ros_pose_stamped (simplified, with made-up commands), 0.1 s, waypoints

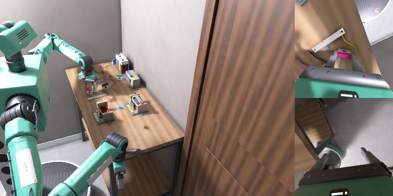R 440 -405 32, 0 0 -100, 0 -100 0, 110. L 366 344 41, 1 0 -100, -87 49 0, 45. Base. Camera 353 -1123 961, 23 79 -57, 97 -26 3
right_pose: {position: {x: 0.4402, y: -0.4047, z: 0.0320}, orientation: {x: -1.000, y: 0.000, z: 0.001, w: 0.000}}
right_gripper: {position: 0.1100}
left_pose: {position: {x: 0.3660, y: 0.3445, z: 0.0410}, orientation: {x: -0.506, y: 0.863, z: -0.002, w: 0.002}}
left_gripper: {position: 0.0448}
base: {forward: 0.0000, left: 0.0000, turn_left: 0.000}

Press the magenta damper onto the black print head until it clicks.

right_pose: {position: {x: 0.4405, y: -0.4047, z: 0.0320}, orientation: {x: -1.000, y: 0.000, z: 0.001, w: 0.000}}
left_pose: {position: {x: 0.3660, y: 0.3445, z: 0.0910}, orientation: {x: -0.507, y: 0.862, z: -0.002, w: 0.005}}
left_gripper: {position: 0.0349}
base: {forward: 0.0001, left: -0.0006, turn_left: 0.000}
